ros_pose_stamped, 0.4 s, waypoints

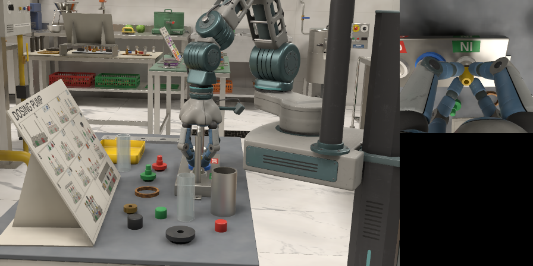R 259 218 75, 0 0 -100, 28 96 0, 18, tips 0 -18 157, 18 0 158, 0 19 157, -19 0 158. Base. Camera -407 1343 463, 49 -84 -24, -86 -51 3
pose: {position: {x: 0.2588, y: 0.2176, z: 0.0754}, orientation: {x: 0.143, y: 0.990, z: 0.002, w: 0.001}}
gripper: {position: 0.0183}
thumb: {thumb_x: 0.0000, thumb_y: -0.0181, thumb_z: 0.1571}
index: {index_x: 0.0183, index_y: 0.0000, index_z: 0.1577}
middle: {middle_x: 0.0000, middle_y: 0.0193, middle_z: 0.1570}
ring: {ring_x: -0.0187, ring_y: 0.0000, ring_z: 0.1575}
base: {forward: 0.0000, left: 0.0000, turn_left: 0.000}

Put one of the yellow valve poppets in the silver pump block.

pose: {position: {x: 0.2589, y: 0.2179, z: 0.0686}, orientation: {x: 0.143, y: 0.990, z: 0.002, w: 0.001}}
gripper: {position: 0.0037}
thumb: {thumb_x: 0.0000, thumb_y: -0.0102, thumb_z: 0.1533}
index: {index_x: 0.0056, index_y: 0.0000, index_z: 0.1516}
middle: {middle_x: 0.0000, middle_y: 0.0081, middle_z: 0.1514}
ring: {ring_x: -0.0049, ring_y: -0.0010, ring_z: 0.1506}
base: {forward: 0.0001, left: 0.0000, turn_left: 0.000}
